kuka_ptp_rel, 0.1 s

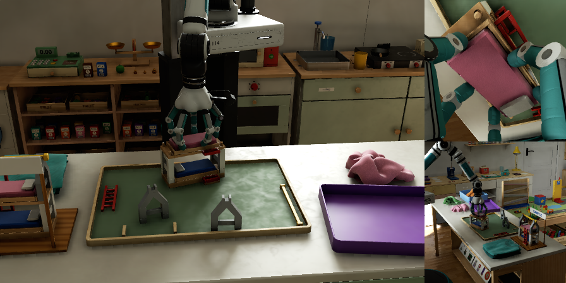R joints 32 36 112 0 31 61, 477 -257 130, 1 -1 -100, -4 -100 1, 100, tips 0 -60 146, 35 -12 145, 35 47 146, -33 43 146, -34 -11 145. Torso joints 697. Base. Camera 1607 -716 703, -82 37 -43, 41 91 0

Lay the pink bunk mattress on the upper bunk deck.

GRIP(101.4)
SET_thumb({thumb_x 0.0, thumb_y -2.1, thumb_z 0.0})
SET_index({index_x 2.2, index_y 0.0, index_z 0.2})
SET_middle({middle_x 1.3, middle_y 1.2, middle_z 0.1})
SET_ring({ring_x -1.1, ring_y 1.1, ring_z 0.1})
SET_little({little_x -2.1, little_y 0.0, little_z 0.1})
